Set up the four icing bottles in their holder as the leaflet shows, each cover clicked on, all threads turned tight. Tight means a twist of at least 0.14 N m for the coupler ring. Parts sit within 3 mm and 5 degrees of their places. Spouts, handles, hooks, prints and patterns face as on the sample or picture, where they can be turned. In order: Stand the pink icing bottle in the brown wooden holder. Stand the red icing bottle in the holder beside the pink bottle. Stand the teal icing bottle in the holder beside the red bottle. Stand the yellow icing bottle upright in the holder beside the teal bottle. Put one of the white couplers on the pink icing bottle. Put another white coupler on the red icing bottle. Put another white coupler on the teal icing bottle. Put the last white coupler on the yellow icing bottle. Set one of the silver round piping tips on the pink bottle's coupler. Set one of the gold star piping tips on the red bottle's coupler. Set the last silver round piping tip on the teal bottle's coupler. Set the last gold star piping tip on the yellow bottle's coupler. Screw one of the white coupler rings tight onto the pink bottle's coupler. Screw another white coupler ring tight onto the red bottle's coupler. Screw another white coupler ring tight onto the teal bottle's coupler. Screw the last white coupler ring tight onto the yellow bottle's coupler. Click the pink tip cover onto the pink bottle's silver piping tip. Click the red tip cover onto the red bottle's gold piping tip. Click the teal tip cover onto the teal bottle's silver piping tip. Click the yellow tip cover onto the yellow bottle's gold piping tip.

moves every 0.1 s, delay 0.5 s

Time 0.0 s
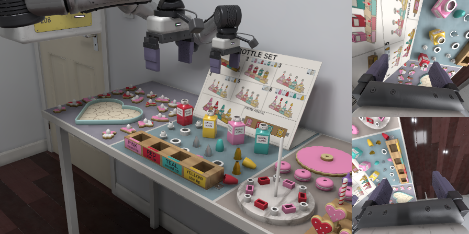C522 R498560469500600500430500429094e417523461 L545593579500600500430500429094e516577649

hold
R500498500 L500498500
R500493500e500493500 L500493500e500493500
R500486500e500485500 L500485500e500485500
R500479500e500479500 L501479500e500479500
R500475500e500477500 L501475500e501477499
R500473500e500475500 L500473500e502476499
R500476500e500478500 L500476500e501478500
R500479500e500479500 L499479500e500480500
R500482500e500481500 L499482500e499481500
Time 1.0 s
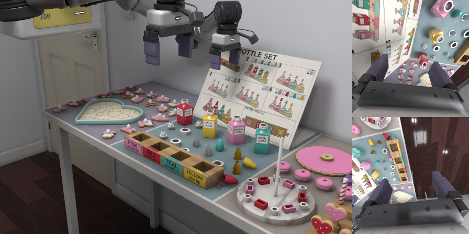C522 R498554469500600500430500429094e417518461 L545587579500600500430500429094e516571649

R500480500e500480500 L500481500e500480500
R500480500e500480500 L501480500e500480500
R500479500e500480500 L500480500e500480500
R500480500e500480500 L500481500e500480500
R500482500e500481500 L500482500e500480500
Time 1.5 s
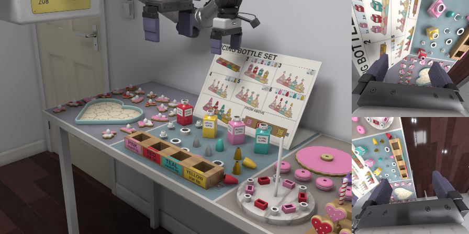C522 R498543469500600500430500429094e418508461 L545575579500600500430500429094e517562649

R500483500e500481500 L500482500e499481500
R500486500e500483500 L500486500e498482501
R500493500 L500493500e498489501
hold
hold
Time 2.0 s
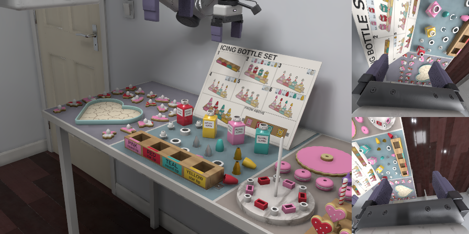C522 R498531469500600500430500429094e418495461 L545564579500600500430500429094e517549649

hold
hold
R500499500 L494507501500501501500e500496508
L488517503500501502500e499492515
L484523505500502503500e499489520
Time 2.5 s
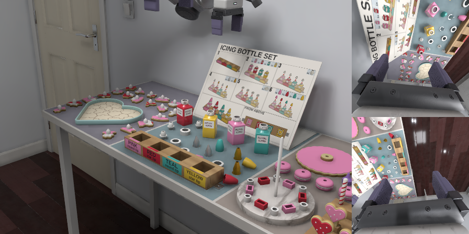C522 R498528469500600500430500429094e417491461 L545560579500600500430500429094e516544649

L481526505500502504500e499486521
L481527512500502504500e498486521
L505497504500500499500 B500500500
hold
hold
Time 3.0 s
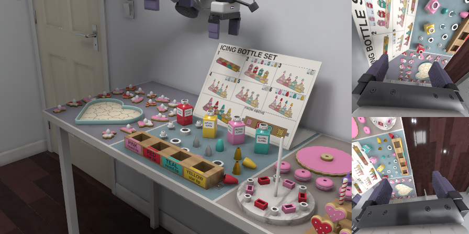C522 R498527468500600500430500429094e417490461 L540567579497600499428497431094e516542654

R503501503
hold
L503498504
hold
L503498504
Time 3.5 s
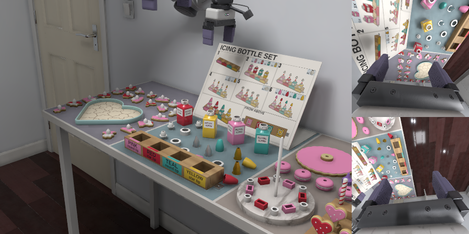C522 R497527468500600500429500429094e417490461 L538569578496600499428496431094e516541655

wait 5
L508493503501500499500e500502497
R503500503 L512486503501499498500e500504493
R503499503 L517481503501498497500e501505490 B500500501
R502499501 L514484502e501506490
hold
L505493499
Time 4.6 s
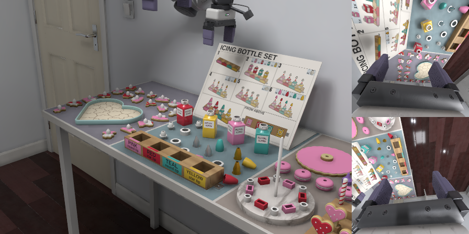C522 R497527468500600500429500429094e417490461 L538569578496600499428496431094e516541654

L488512491496502503500e499498503
L477525479491504506500e499497506
L465535474489504509500e493506504
L456540476489504512500e484519501
L451541484491503513500
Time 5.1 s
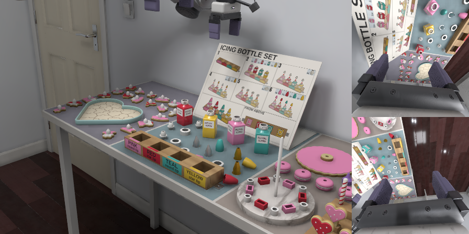C522 R498528468500600500430500429094e417491461 L542564578499600500429499430094e516543651

L451539493494502513500
L451536504498502513500
L450535513501502513500
L449533519503502513500
L448529520503501513500
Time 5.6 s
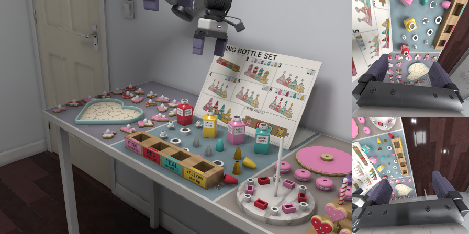C522 R498528468500600500429500429094e417490461 L523582567481597483427475437094e510549653

L448526521503501513500
L447523523504500513500
L446519524504500514500
L446516524504500514500
L446513524503500513500e475504518
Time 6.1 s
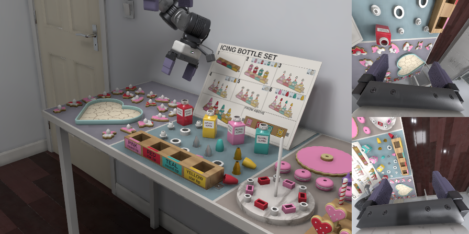C522 R498528468500600500429500429094e417490461 L496600574458590485433458438094e498556660

L446510524503499513500e474503518
L449507522504499513500e476501517
L456503520503499511500
L466501516502499509500
L475500512502499507500
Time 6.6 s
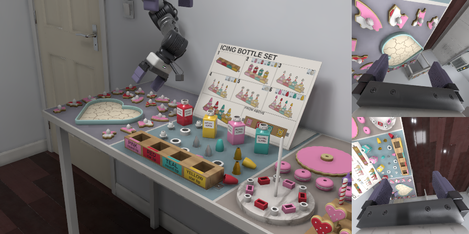C522 R498528468500600500429500429094e417490461 L467609586437577491445447435094e486559670

L486500506
hold
L500500500
hold
hold
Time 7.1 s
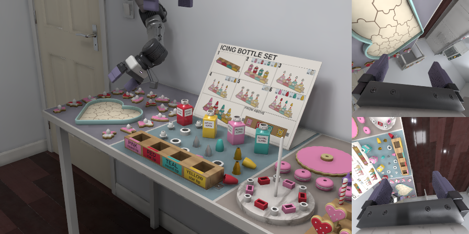C522 R498528468500600500429500429094e417490461 L446611596424565493457441432094e476558677

B502500504
B506500513
B511500526
B517500538
B523499549
B527498558
B531496566
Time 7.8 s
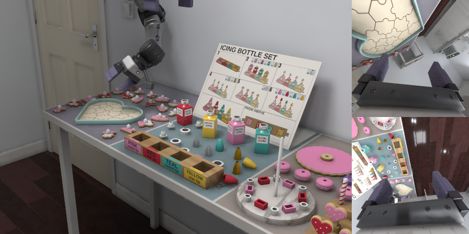C522 R499528469500600500430500429094e418490461 L445611596423564493457441431094e475558678

B533495572
B535493576
B536490578
B535488578
B533487577
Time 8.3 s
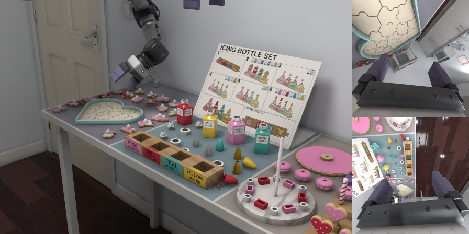C522 R525528480500600500443500418094e452490458 L450611597426564479470441425094e464558683

B530486572
B527485566
B523486558
B518488549
B514490538
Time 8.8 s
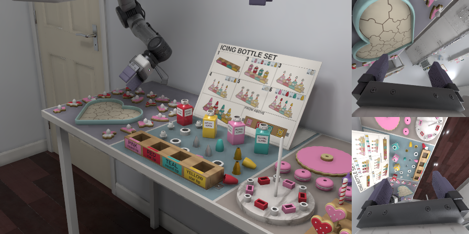C522 R562528505500600500469500405094e497490463 L456611595435564459493441419094e445558681

L499500500500500501500 B509493526
L500500500 B505496514
hold
hold
hold
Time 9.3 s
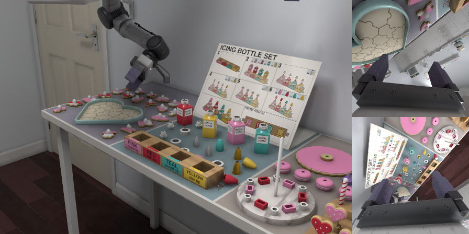C522 R581528528500600500490500400094e525490471 L459611593445564446510441420094e430558675

hold
hold
R496512501500499500468
R491525502500498500500
R486542504500497500500
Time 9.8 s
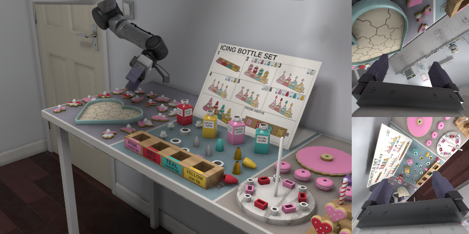C522 R584528532500600500494500400094e528490472 L459611592447564444514441420094e428558674

R482552506500495500500
R479559506500493500500
R479560506500492500500
R479561506500492500500
R479560506500492500500
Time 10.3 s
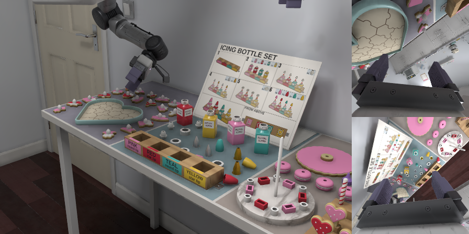C522 R580538532500600500497500400083e527496470 L459611592447564444514441420094e428558674

R479560506500491500500
R479561506500491500500
R479561507501491500500
R479560506501492500500
R480559505500493500500
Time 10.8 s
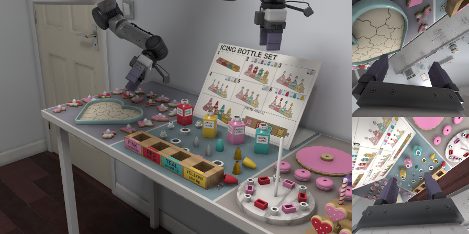C522 R569570536500600500511500401062e524513468 L459611592447564444514441420094e428558673

R480558505500494500500
R482550505500495500500
R486538504500497500500
R493521502
R498508501
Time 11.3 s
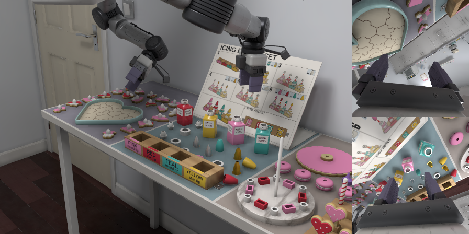C522 R558603539500600500526500403062e519530472 L459611592447564444514441420094e428558673

R500502500
hold
hold
hold
hold
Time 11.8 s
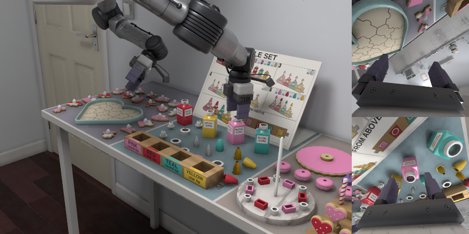C522 R552620541500600500531500405062e516539476 L459611592447564444514441420094e428558674

R500507499500499500500
R500516499
R499526500
R500529501
R500524500
R500515500500500499500
R500507500
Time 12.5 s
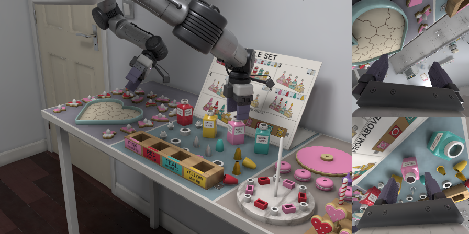C522 R552622540500600500532500405062e515540477 L459611592447564444514441420094e428558673

R500502500
hold
hold
R500500500500500500477
hold
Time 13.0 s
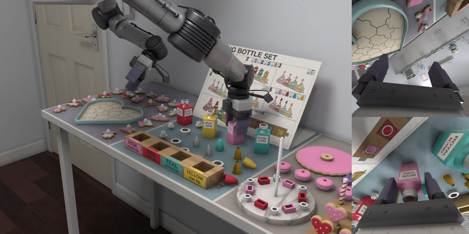C522 R552633540500600500532500405062e513545482 L459611592447564444514441420094e428558673

hold
hold
hold
hold
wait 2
R500494500
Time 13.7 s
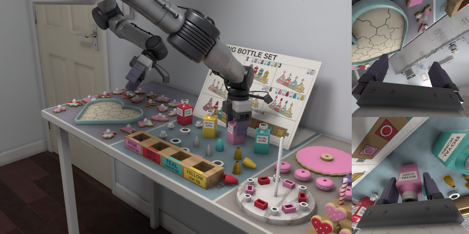C522 R552634540500600500532500405052e512545482 L459611592447564444514441420094e428558673

R499483500
R495469499500498500500
R485457497500495500500
R470459495500493500500e503483467
R455470492500491501500e497490467
R444485491500490501500
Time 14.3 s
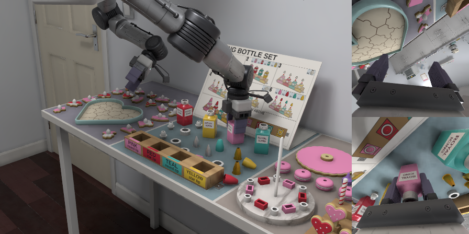C522 R551632541500600500532500405043e513545482 L459611592447564444514441420094e428558673

R440497491500489500500
R438505491500489500500
R438509490500489501500
R439509490500489501500
R440509490500489501500
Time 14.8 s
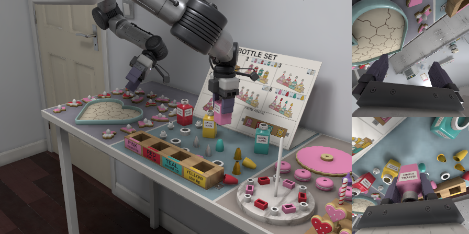C522 R537614538501600500543500410043e515537467 L459611592447564444514441420094e428558674

R441509491500490500500
R441509491500491500500
R446507491500493500500
R456506493500495501500
R472504496499497501500
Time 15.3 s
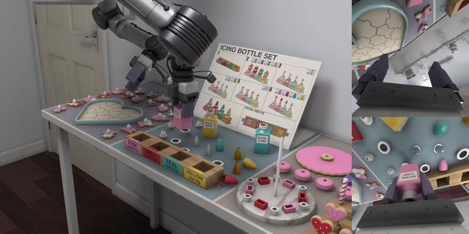C522 R501617532501600500562500421043e507542456 L459611592447564444514441420094e428558674

R486502498
R496500499500499500500
hold
hold
hold
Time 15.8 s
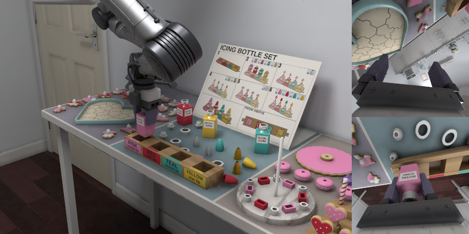C522 R476621528500600500571500429043e500550454 L459611592447564444514441420094e428558673

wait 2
R500507501
R500516501
R500521501e491510502
R500521500e491510502
R500516500e495507502
R500510500e498504502
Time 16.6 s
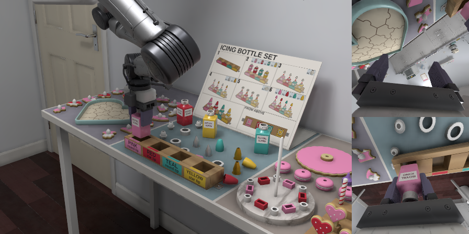C522 R475621528500600500571500430043e499550454 L459611592447564444514441420094e428558673

R500504500e499501501
hold
hold
hold
R500501500500500500519
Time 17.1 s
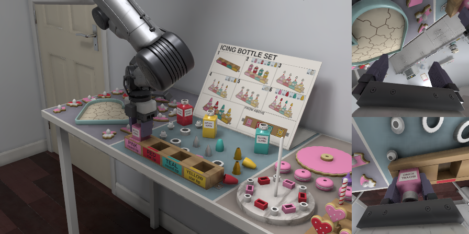C522 R475632528500600500571500430043e496555456 L459611592447564444514441420094e428558674

hold
hold
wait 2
R500500500
hold
hold
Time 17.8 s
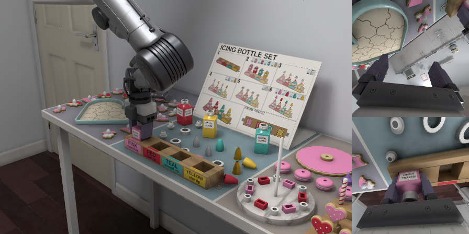C522 R475632528500600500571500430043e496555456 L459611592447564444514441420094e428558673

R500494500
R500484500
R504475504500501500500
R510469512
R519472525500502500500
R528482537500503500500
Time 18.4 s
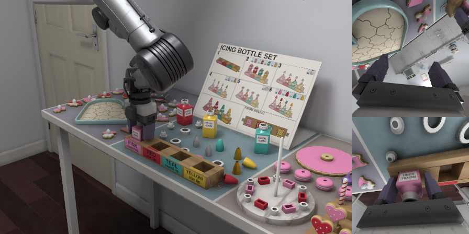C522 R475632528500600500571500430062e496554456 L459611592447564444514441420094e428558673

R533491545500504500500
R535494547500505500500
R535495547500505500500
R534497547500505500500
R532500548500505500500e505502543
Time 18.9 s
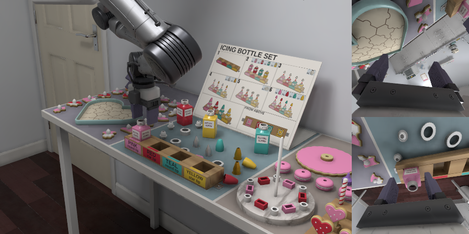C522 R480619536500600500569500428062e503550462 L459611592447564444514441420094e428558673

R531503548500505500500
R526506543
R520507535501502499500
R512506524501502499500
R506504512
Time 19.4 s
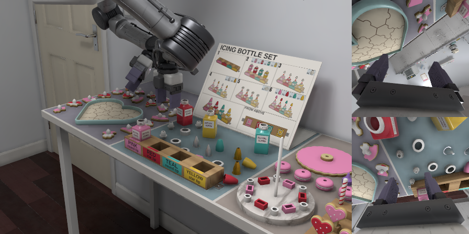C522 R499616561500600500563500422062e510550485 L459611592447564444514441420094e428558673

hold
R500501500
hold
hold
R500500500
